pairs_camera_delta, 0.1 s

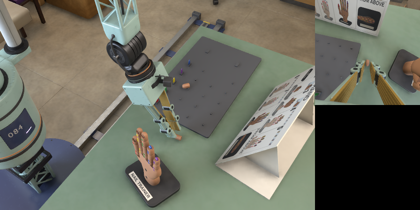R 49 79 1118, 40 71 57, -48 70 -53, 22. Base. Camera 968, -5 -63 -78

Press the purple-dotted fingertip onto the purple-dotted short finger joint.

position x=+5 y=+11 z=+9 rotation rx=+0.0 ry=+0.2 rz=-0.2 | base forward=+0 left=+0 turn_left=+0.0
